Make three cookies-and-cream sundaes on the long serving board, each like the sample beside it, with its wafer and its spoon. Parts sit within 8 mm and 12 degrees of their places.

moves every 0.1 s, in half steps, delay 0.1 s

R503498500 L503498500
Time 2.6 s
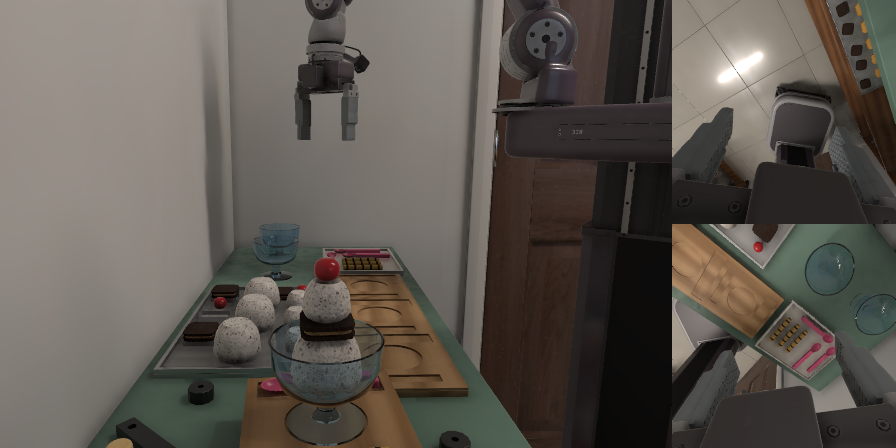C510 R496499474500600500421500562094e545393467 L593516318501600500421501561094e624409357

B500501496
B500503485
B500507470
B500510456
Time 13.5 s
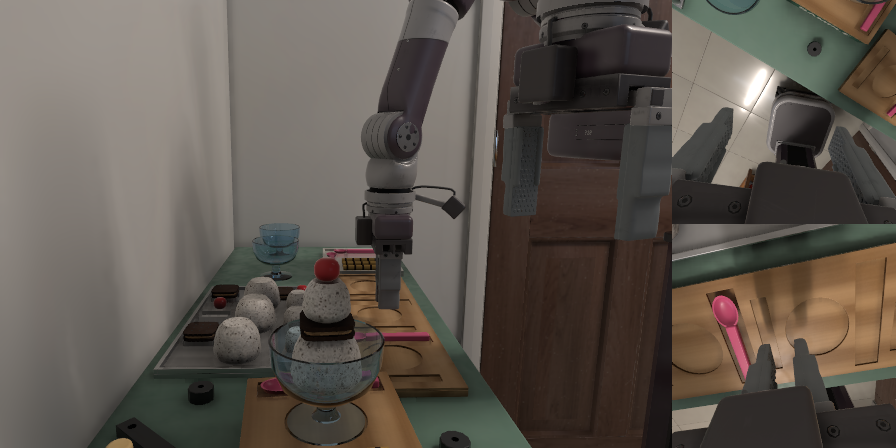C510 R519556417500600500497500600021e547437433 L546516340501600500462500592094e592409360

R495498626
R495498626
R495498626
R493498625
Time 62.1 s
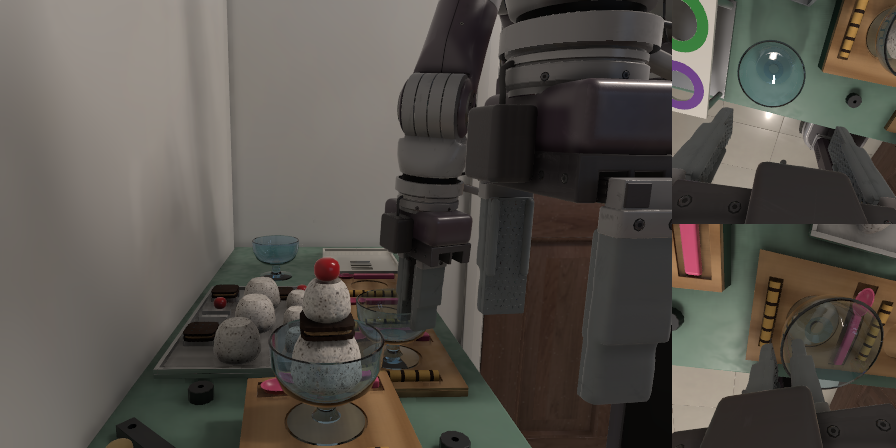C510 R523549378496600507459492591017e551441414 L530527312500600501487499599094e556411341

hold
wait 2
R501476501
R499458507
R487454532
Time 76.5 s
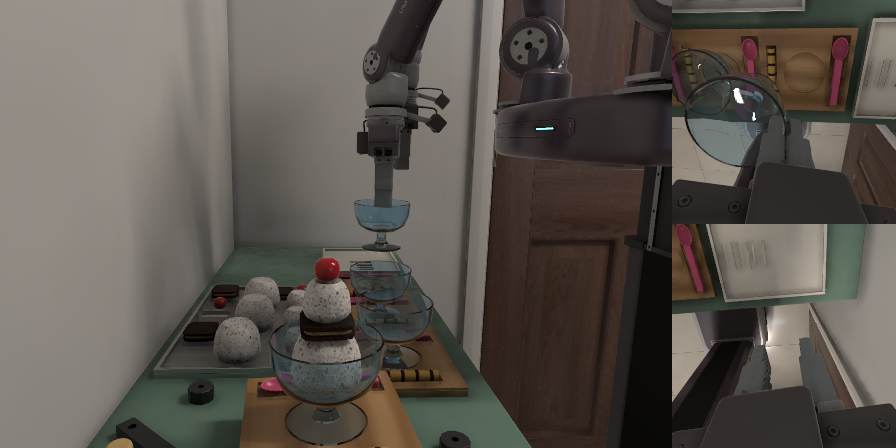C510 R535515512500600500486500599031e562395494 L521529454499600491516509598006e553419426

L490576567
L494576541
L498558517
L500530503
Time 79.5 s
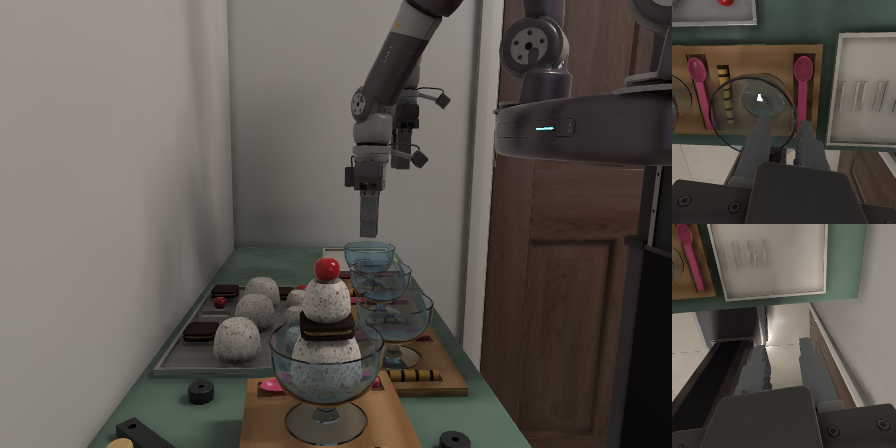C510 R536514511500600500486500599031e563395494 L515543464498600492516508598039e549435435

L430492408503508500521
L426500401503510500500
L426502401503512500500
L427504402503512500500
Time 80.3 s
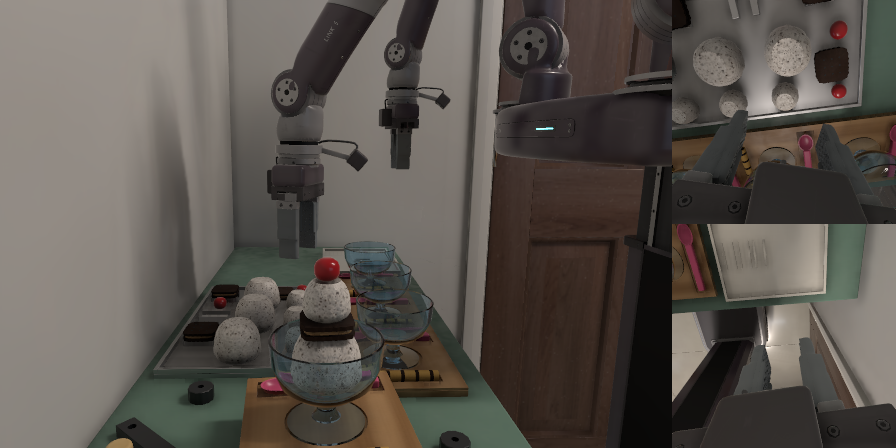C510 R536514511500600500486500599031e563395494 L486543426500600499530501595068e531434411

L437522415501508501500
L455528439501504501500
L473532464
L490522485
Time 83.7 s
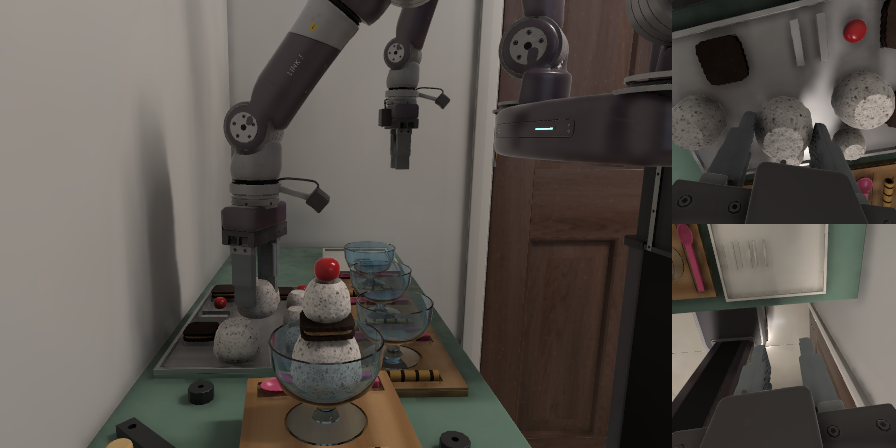C510 R536514511500600500486500599031e563395494 L475554412500600500534500594053e523445401

L572450578
L577458582
L578462583
L581464583
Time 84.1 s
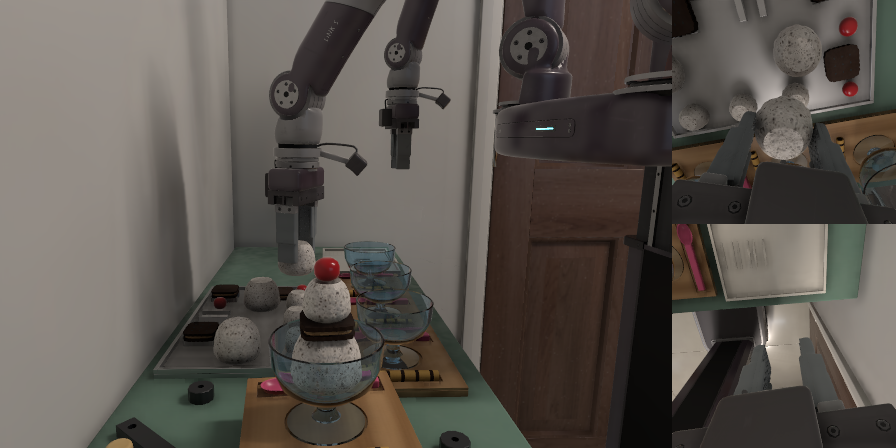C510 R536514511500600500486500599031e563395494 L487544425499600500534501594053e532432410

L578464583
L580470585
L580480585
L572508575
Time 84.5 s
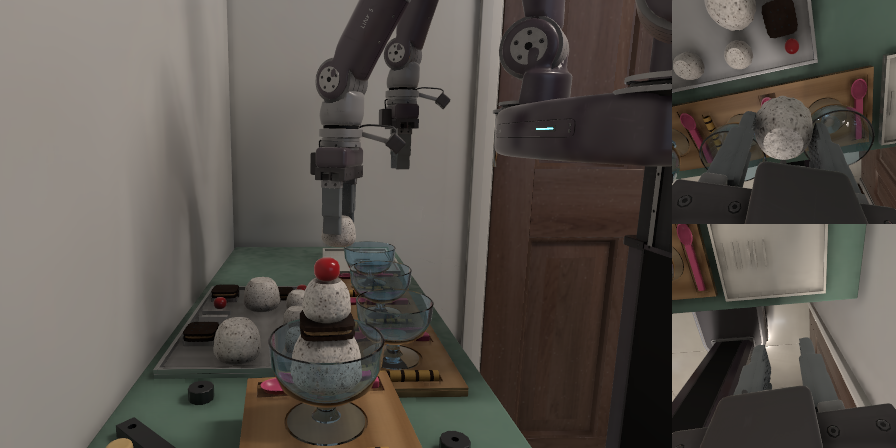C510 R536514511500600500486500599031e563395494 L503537442499600499534501594053e542425419

L559534560
L535546535
L515542514
L504528501
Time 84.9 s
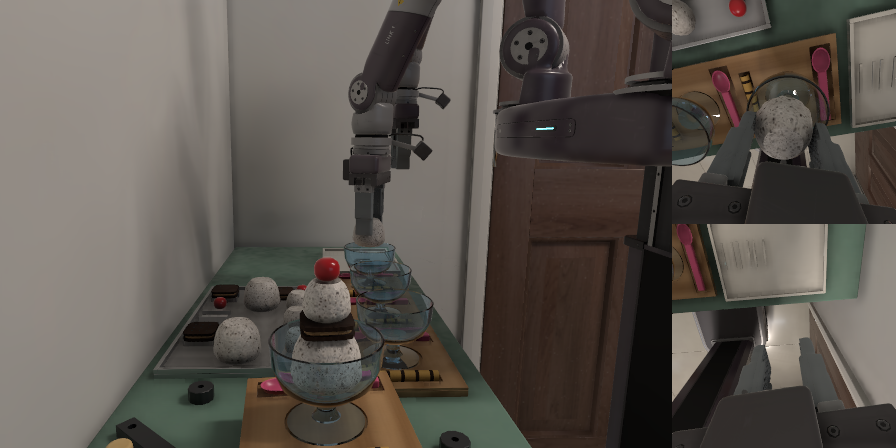C510 R536514512500600500486500599031e563395494 L516541457500600499534501594053e547428428

hold
hold
hold
L501498499
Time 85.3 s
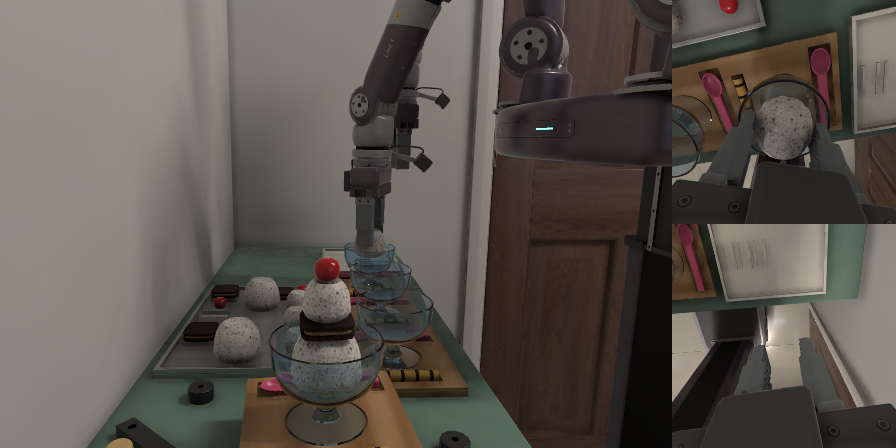C510 R536514511500600500486500599031e563395494 L517545457500600500534500594053e546431429

hold
L501508499
L501520499
L501526499
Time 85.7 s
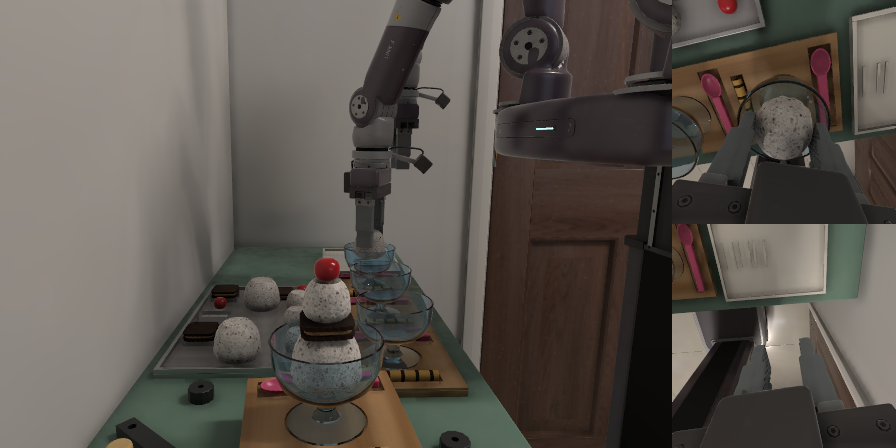C510 R536514511500600500486500599031e563395494 L517546457500600500534500594053e546431429

L501524499
L501514499
L501506499500500500510
hold
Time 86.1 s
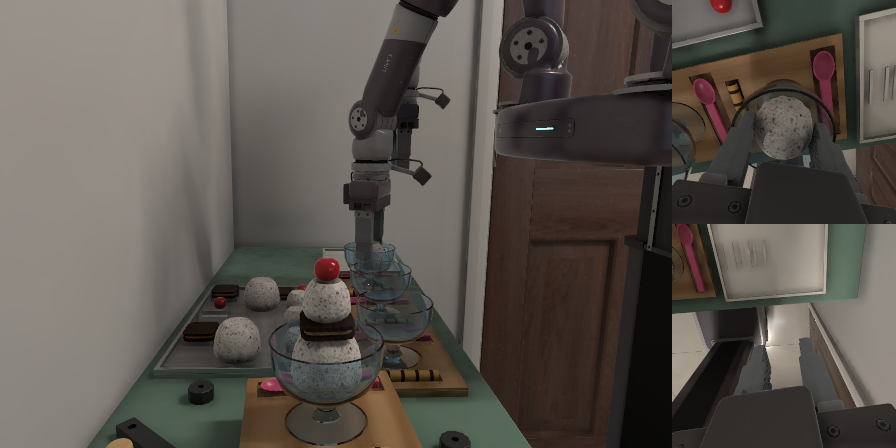C510 R536514511500600500486500599031e563395494 L516551458500600500534500594053e545435430

L503500497
L503500497500500500496
hold
hold
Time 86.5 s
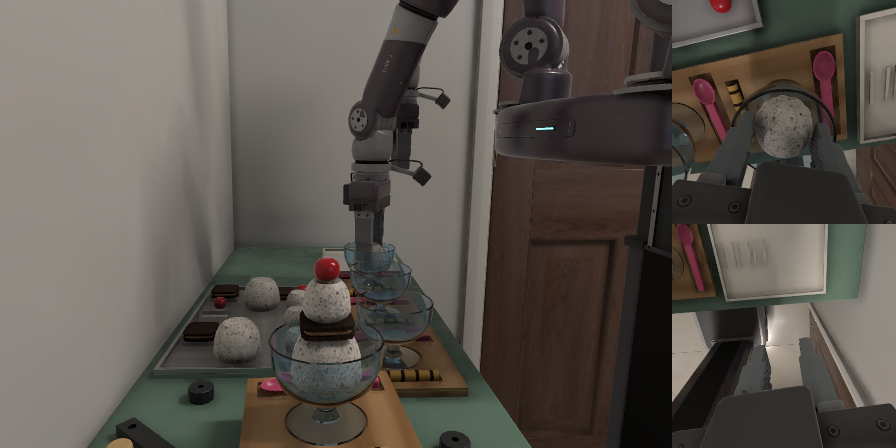C510 R536514511500600500486500599031e563395494 L516551457500600500534500594055e545436430

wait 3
L501478499
L501458496
L492450482
L479456461500500500506
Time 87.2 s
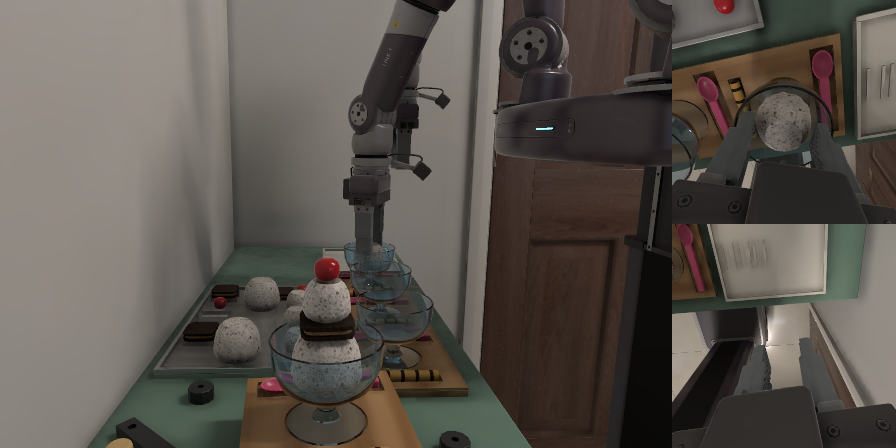C510 R536514511500600500486500599031e563395494 L516547457500600500534500594055e546432429

L459474432
L444494410500500500513
L437508398
L435514396
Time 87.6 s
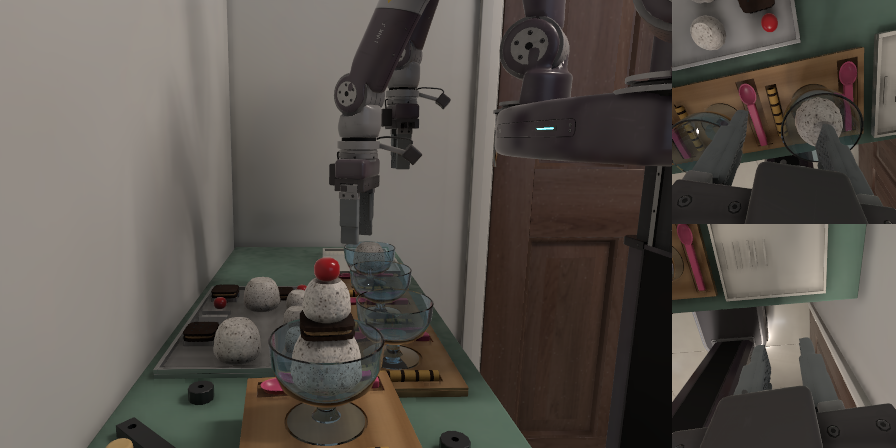C510 R536514511500600500486500599031e563395494 L509542445500600500534500594068e542427421

L435514396
L435514396
L437514398
L437514398
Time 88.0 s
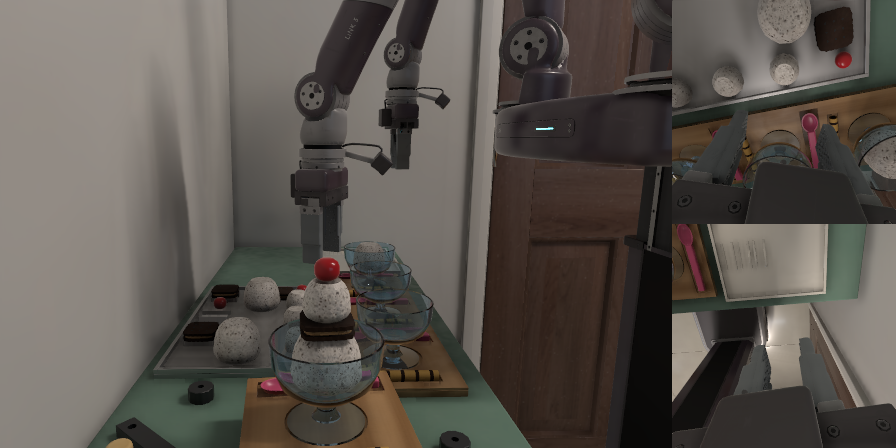C510 R536514511500600500486500599031e563395494 L495545424501600501534499594068e533430408

L435514396
L435516396
L438514399
L444512407
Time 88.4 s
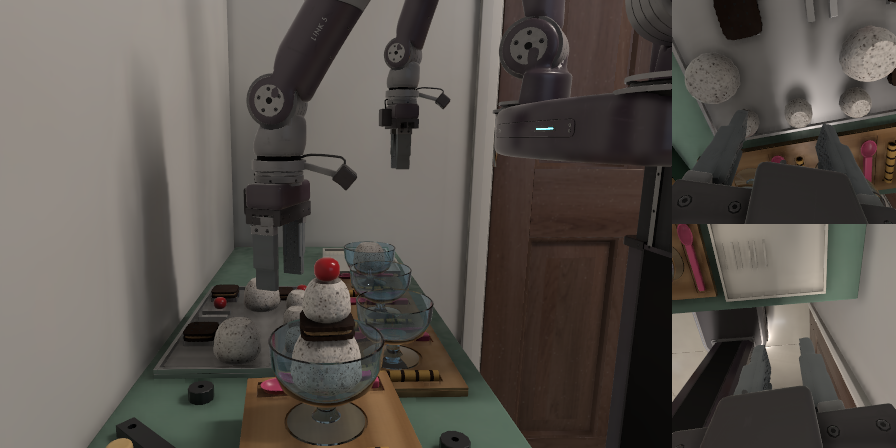C510 R536514511500600500486500599031e563395494 L482548404501600501534499594068e525436395

L456510427
L470506450
L485502475
L495500490
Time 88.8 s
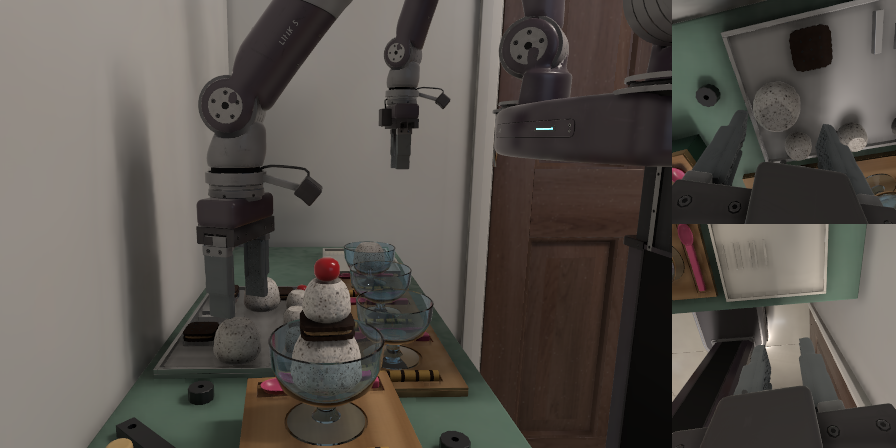C510 R536514511500600500486500599031e563395494 L473550390501600501534499594068e521443386

hold
hold
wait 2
L501498501
hold
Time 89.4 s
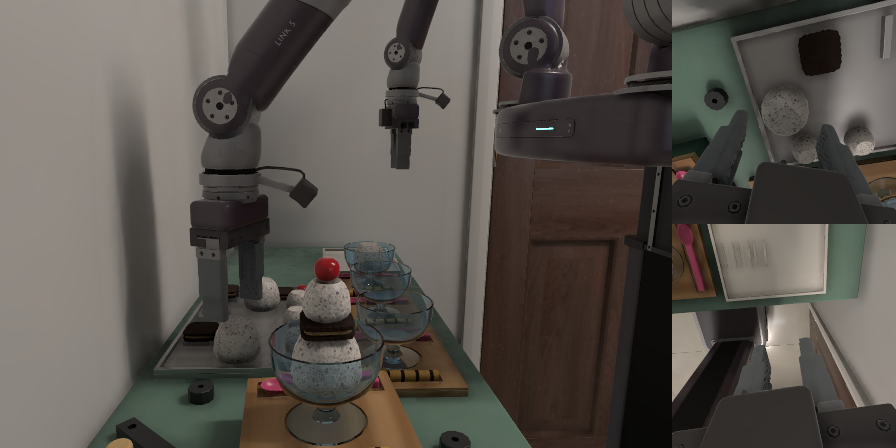C510 R536514511500600500486500599031e563395494 L472550387500600500534500594068e521443386

L501498501
hold
hold
hold
L504508498
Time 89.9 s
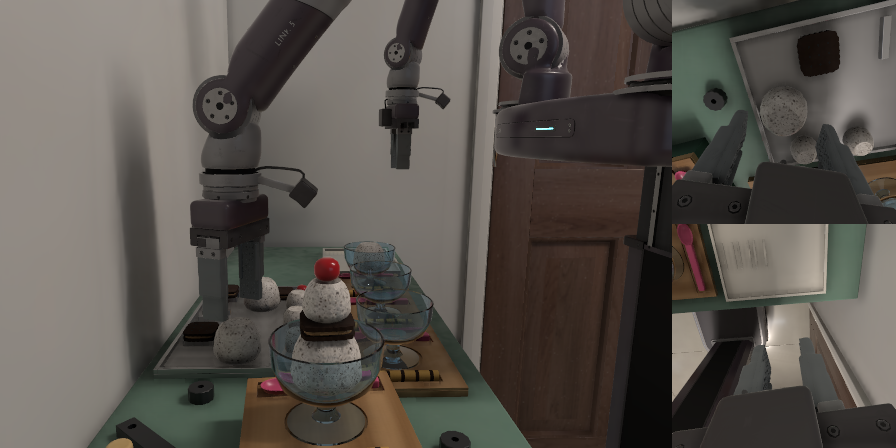C510 R536514511500600500486500599031e563395494 L471550388500600500534500594068e521443386

L507518498
L506528497
L504530498
L501532499
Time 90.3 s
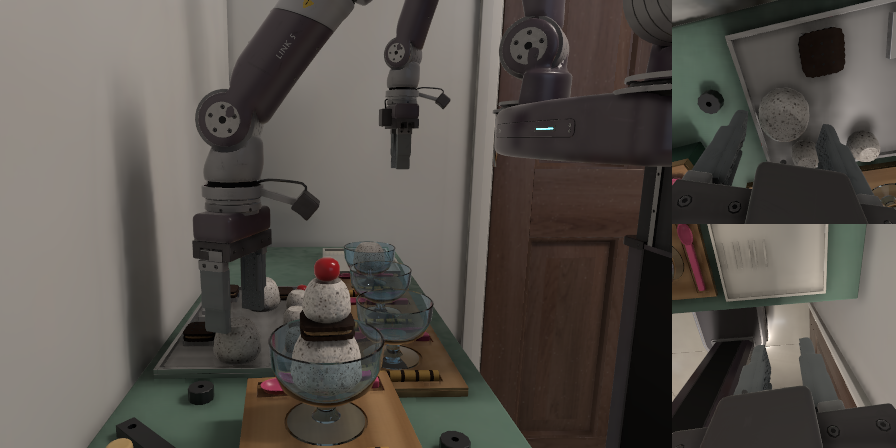C510 R536514511500600500486500599031e563395494 L472555388500600500534500594068e520446386

L501530499
L501520499
L503510500
hold
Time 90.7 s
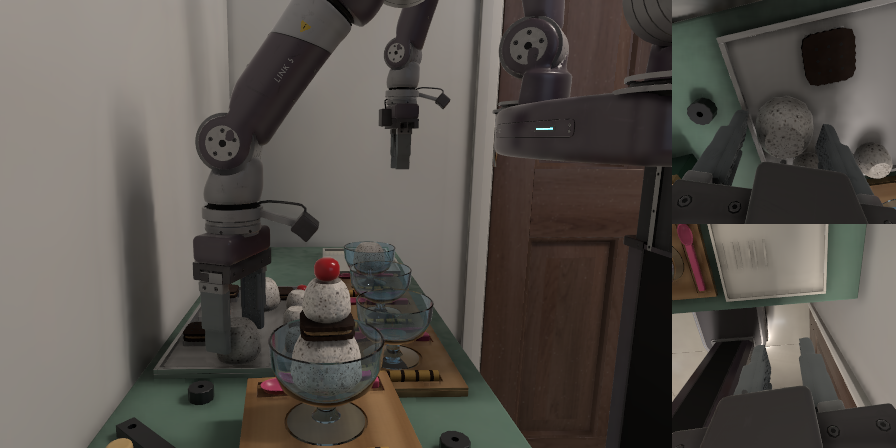C510 R536514511500600500486500599031e563395494 L472560387500600500534500594068e519451386

hold
L500498500500500500480
hold
L501498499
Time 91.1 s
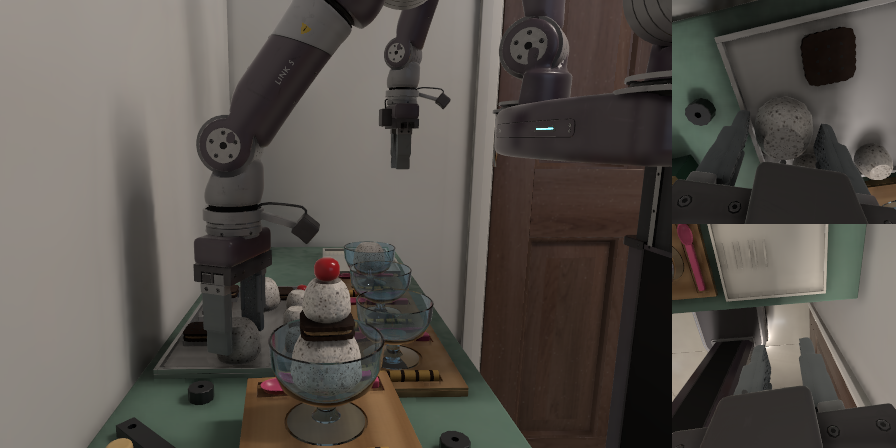C510 R536514511500600500486500599031e563395494 L472561388500600500534500594064e519451386

hold
hold
L503498500500500503492
hold
L503498500500500500500
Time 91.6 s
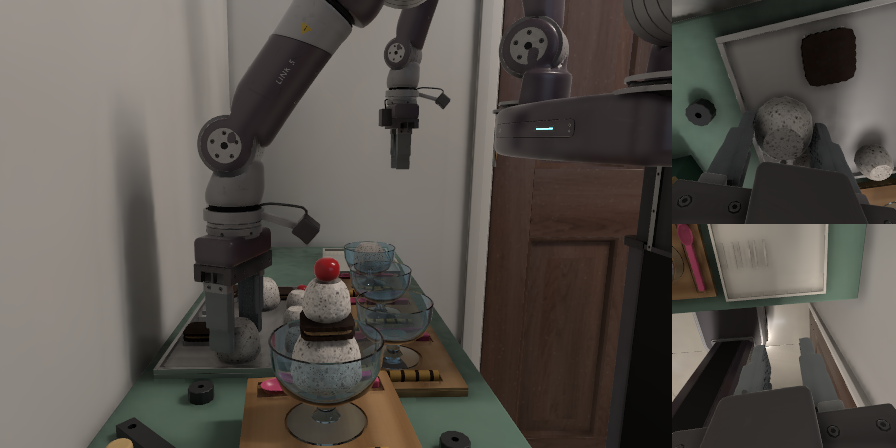C510 R536514511500600500486500599031e563395494 L472561388500600500534500594053e519451386

hold
hold
L504476501
L512454505
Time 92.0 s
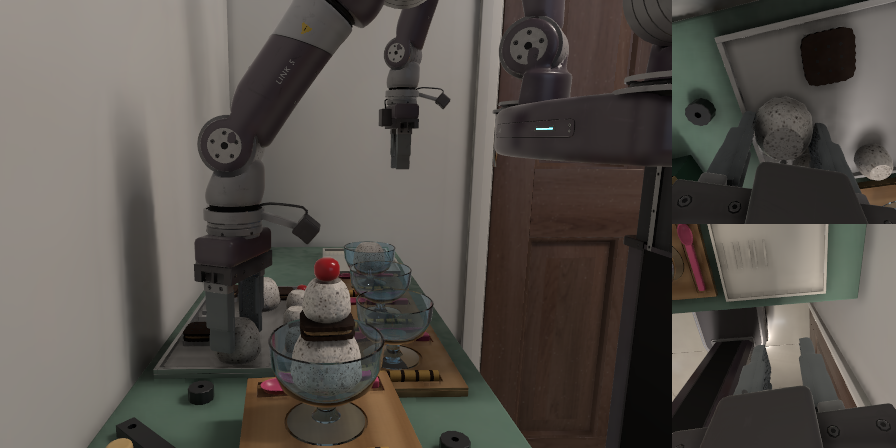C510 R536514511500600500486500599031e563395494 L472561388500600500534500594053e519451386

L533436523
L561432543
L581436559e547418535
L593446567e555430540
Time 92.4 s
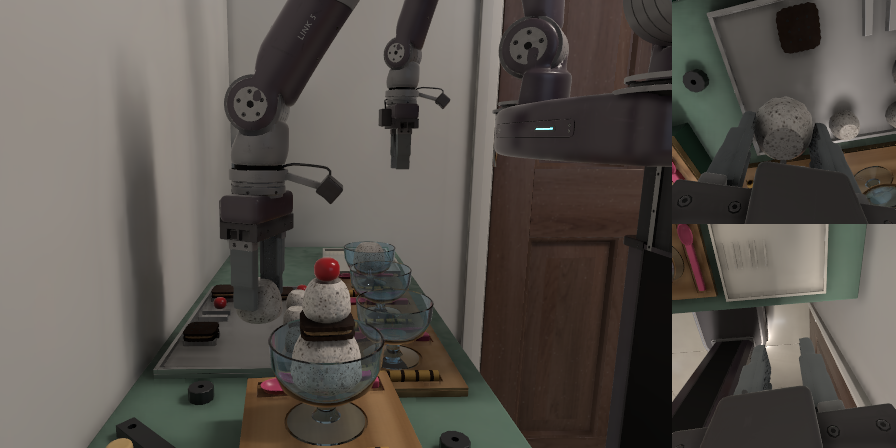C510 R536514511500600500486500599031e563395494 L480548394499600500534501594053e524438389

Re500500500 L597454571e555436543
L599458573
L599462573
L597472571
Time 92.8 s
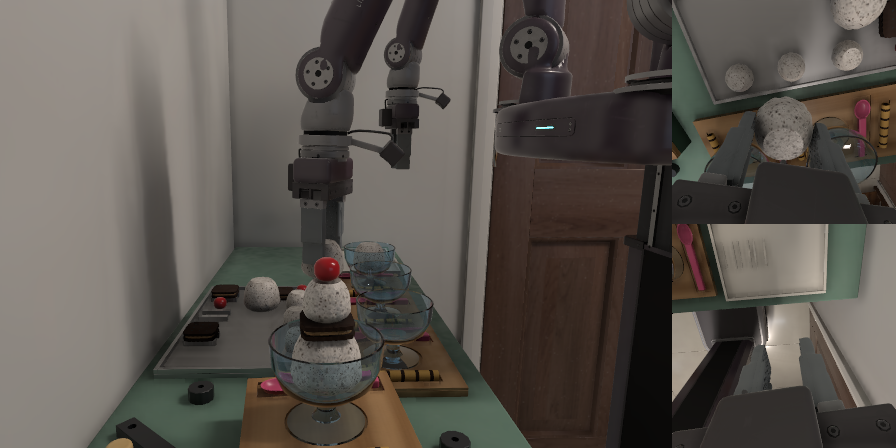C510 R536514511500600500486500599031e563395494 L497539407499600500534501594053e536423398

L592498566
L580528555
L548544534
L520544513
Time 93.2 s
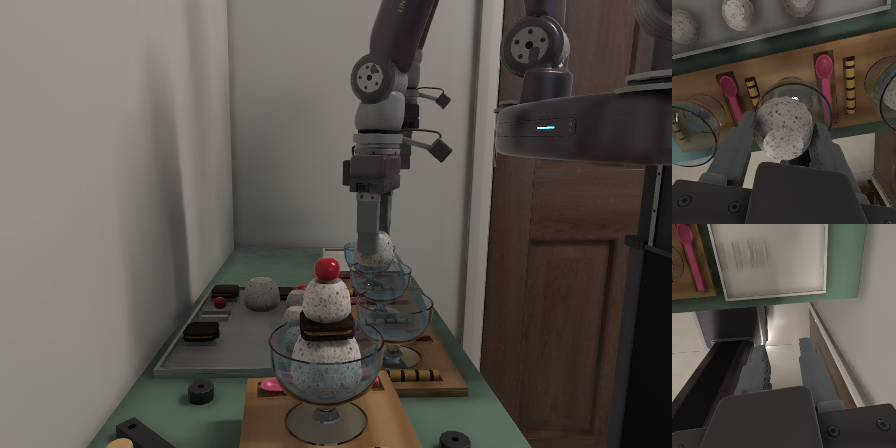C510 R536514511500600500486500599031e563395494 L517540421499600499534501594053e545419407

L504528501
hold
L501500499
hold
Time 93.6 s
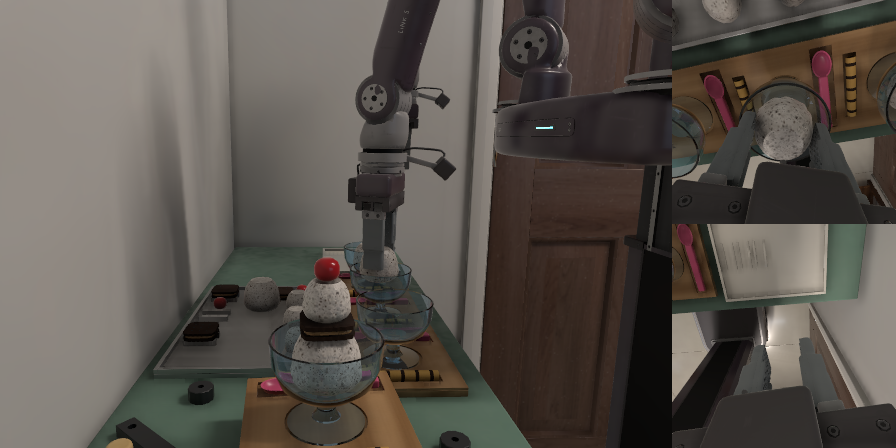C510 R535514511500600500486500599031e563395494 L518545422500600500535500594053e543423409

L503500500
L503510500
L506520500
L506524500
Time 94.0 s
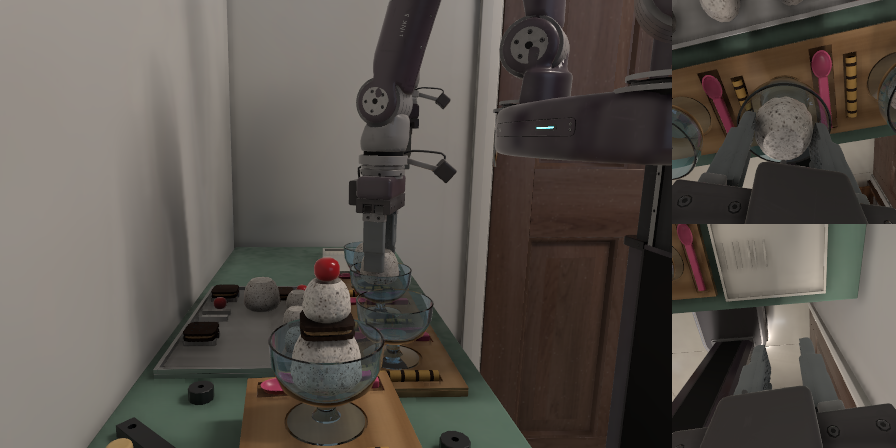C510 R536514511500600500486500599031e563395494 L518547422500600500534500594053e543424409

L504522498
L501516499
L501508499500500500510
hold
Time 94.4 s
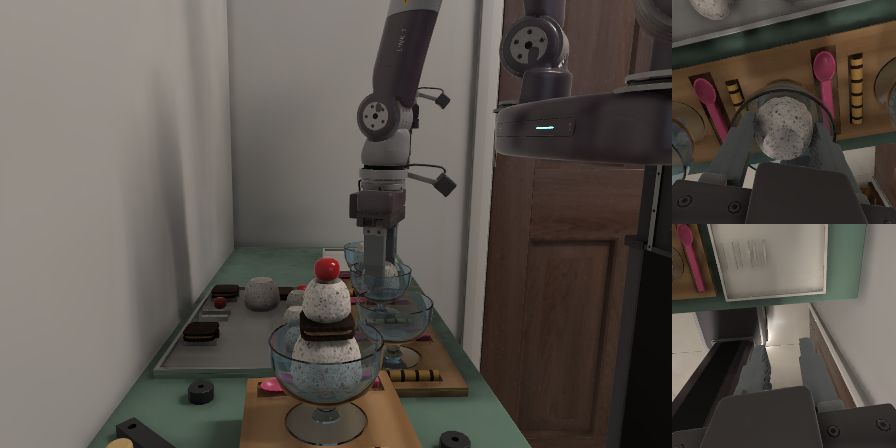C510 R536514511500600500486500599031e563395494 L518551422500600500535500594053e541428410

hold
L501498499500500500497
hold
hold
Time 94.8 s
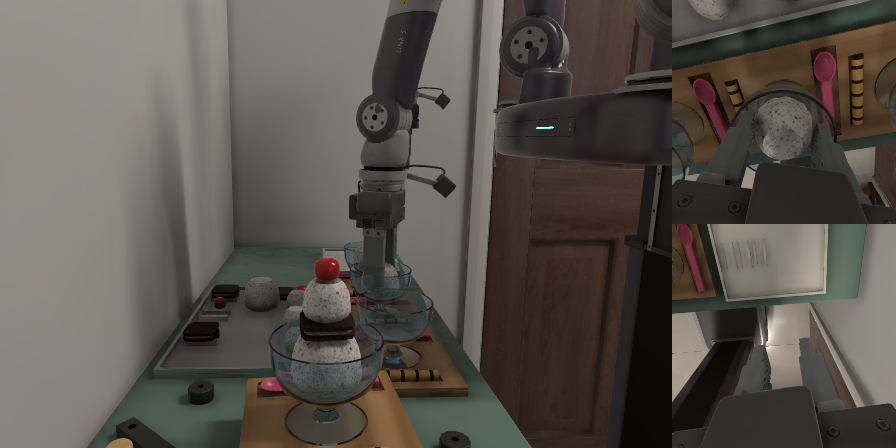C510 R536514511500600500486500599031e563395494 L518551422500600500535500594056e541428410

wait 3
L504476498
L500454497
L477452490501498501500
L450466478500494503500
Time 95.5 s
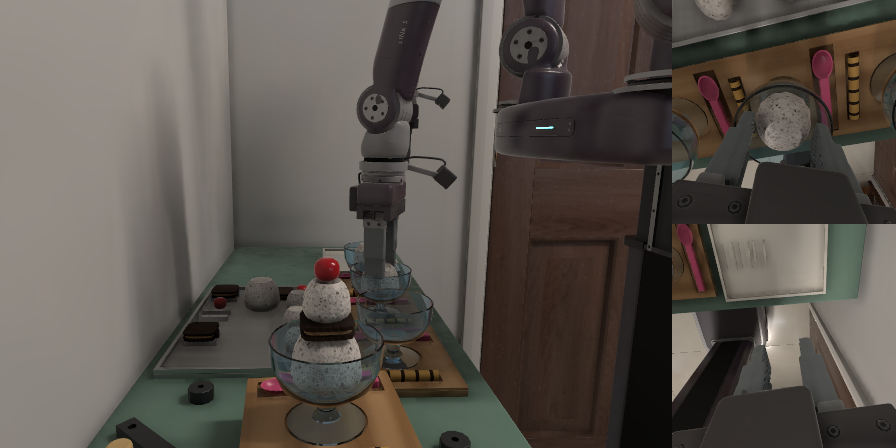C510 R536514511500600500486500599031e563395494 L518547422500600500535500594056e543425410

L414488466503486506500
L392510457503480508500
L384522452502476510500
L379526451502474513497
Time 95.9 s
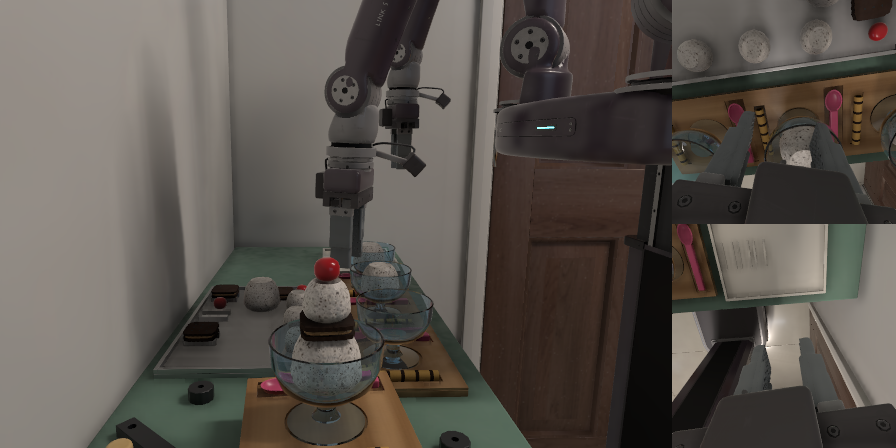C510 R536514511500600500486500599031e563395494 L503544416497600502526499596056e537425404

L379526451501472514500
L379528451501472514500
L384526455501476514500
L391524456500480511500
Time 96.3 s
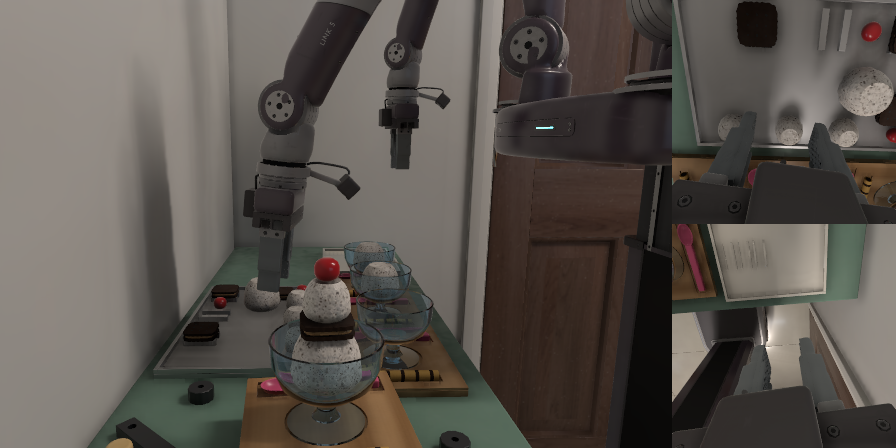C510 R536514511500600500486500599031e563395494 L477550407489599501508500600053e527438397

L415518465500484508500
L441514475499490507500
L470506488
hold
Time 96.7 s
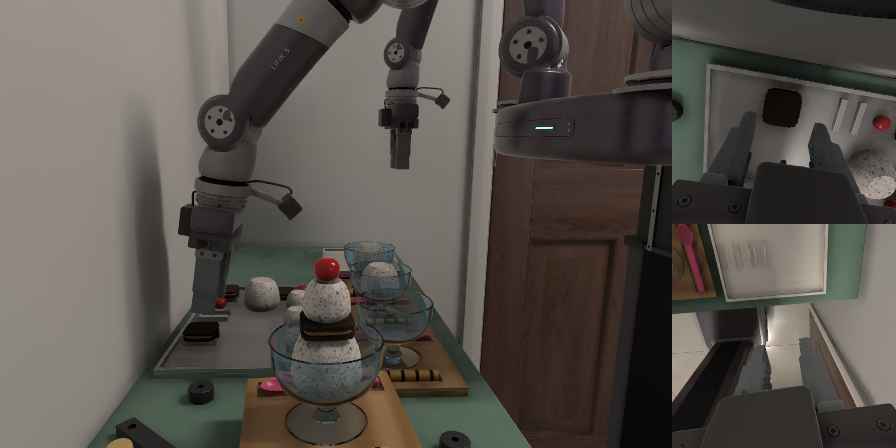C510 R535514511500600500486500599031e563395494 L459554400484599500496500600053e520450393

hold
hold
L501514499
L501530499
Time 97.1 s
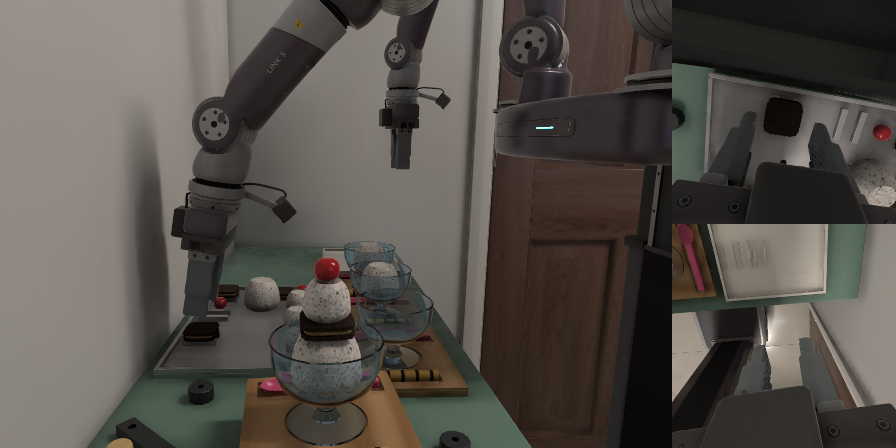C510 R536514511500600500486500599031e563395494 L458554399483599499496500600053e520451393

L501538499
L500534500
L501524499
L503512500
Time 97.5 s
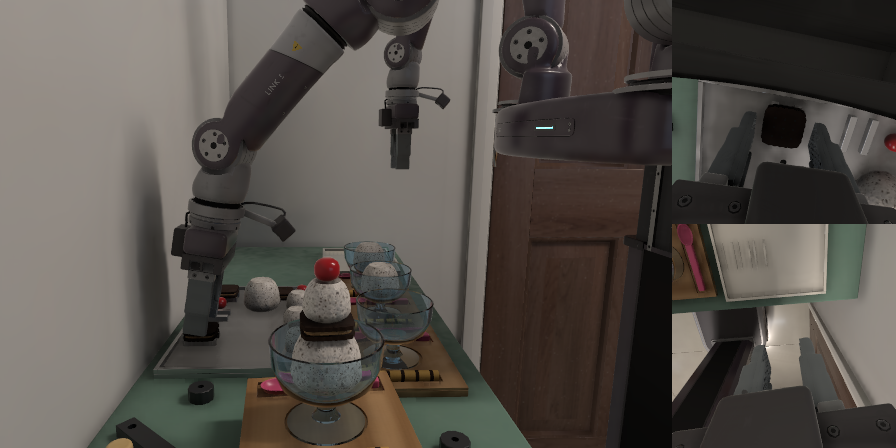C510 R536514511500600500486500599031e563395494 L458560399483599499496500600053e519458393

hold
hold
L501498499500500500487
hold
